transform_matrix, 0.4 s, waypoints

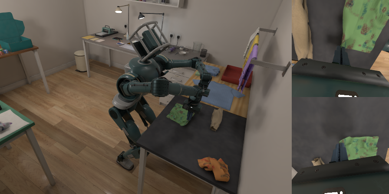R 439 -84 856, 1 -3 -100, -100 1 -1, 2. L 438 139 856, 0 -9 -100, -100 1 0, 3. Base. Camera 579 -985 1592, -38 73 -57, 86 50 6
right matrix: -0.010 -1.000 0.006 0.439 -1.000 0.010 -0.028 -0.084 0.028 -0.006 -1.000 0.856; gripper: 0.002
left matrix: -0.013 -1.000 0.000 0.438 -0.996 0.013 -0.090 0.139 0.090 -0.002 -0.996 0.856; gripper: 0.003
base: 0.000 0.000 0.000

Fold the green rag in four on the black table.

right matrix: -0.010 -1.000 0.009 0.470 -1.000 0.010 -0.027 -0.084 0.027 -0.010 -1.000 0.829; gripper: 0.001
left matrix: -0.012 -1.000 0.003 0.468 -0.996 0.012 -0.090 0.138 0.090 -0.004 -0.996 0.829; gripper: 0.004
